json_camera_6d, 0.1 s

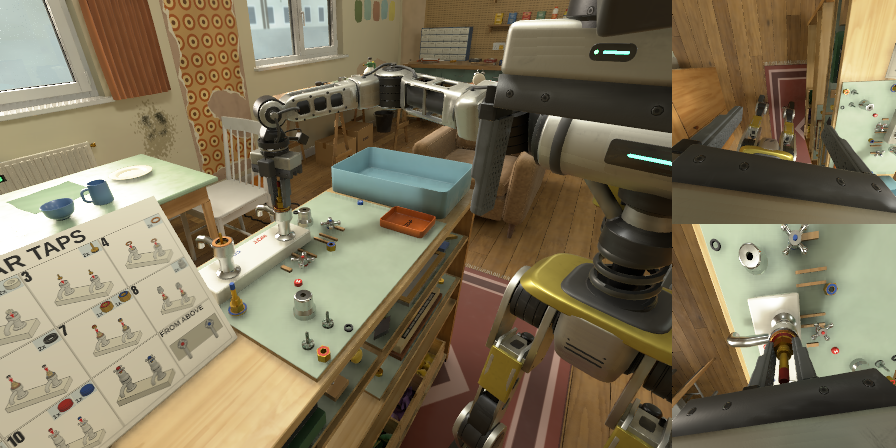R -133 -57 838, 3 87 50, 87 22 -44, 23. L 156 1 233, 3 87 50, -63 -37 68, 110. Base. Camera 513, -4 -87 -50
{"right": {"position": [-0.133, -0.057, 0.838], "rotation": [0.492, -0.447, 0.747, 0.870, 0.219, -0.442], "gripper": 0.023}, "left": {"position": [0.156, 0.001, 0.233], "rotation": [-0.776, 0.338, -0.533, -0.630, -0.369, 0.683], "gripper": 0.110}, "base": [0.000, 0.000, 0.000]}

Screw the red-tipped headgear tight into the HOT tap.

{"right": {"position": [-0.133, -0.057, 0.838], "rotation": [0.713, -0.370, 0.596, 0.701, 0.334, -0.630], "gripper": 0.000}, "left": {"position": [0.156, 0.001, 0.233], "rotation": [-0.776, 0.338, -0.533, -0.630, -0.369, 0.683], "gripper": 0.110}, "base": [0.000, 0.000, 0.000]}
